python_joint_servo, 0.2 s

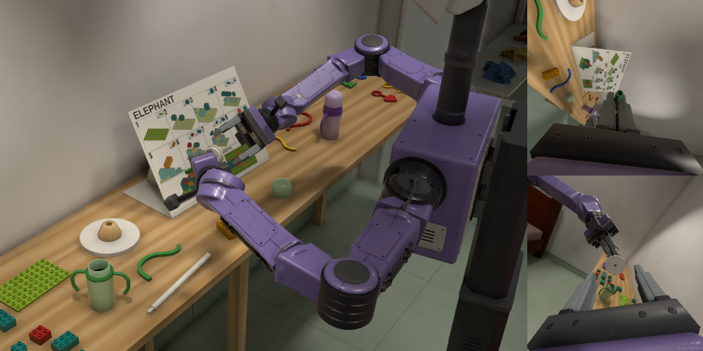R joints 98 34 74 105 61 -20 -4, 497 117 317, 17 99 1, 70 -13 70, 66. L joints 99 92 83 124 128 30 48, 516 232 319, 62 -74 -28, 33 -7 94, 8. Torso joints 688. Base. Camera -116 1413 1120, 32 -79 -52, -91 -40 4
right.servo_j([1.706, 0.590, 1.284, 1.837, 1.066, -0.348, -0.062])
right.gripper.move(0.066)
left.servo_j([1.732, 1.609, 1.451, 2.163, 2.227, 0.517, 0.840])
left.gripper.move(0.008)
torso.move(0.688)
base.move(0.000, 0.000, 0.000)

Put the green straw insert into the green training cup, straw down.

right.servo_j([1.703, 0.585, 1.286, 1.833, 1.067, -0.347, -0.063])
left.servo_j([1.733, 1.609, 1.451, 2.159, 2.232, 0.521, 0.833])
left.gripper.move(0.006)
base.move(0.028, 0.001, 0.076)
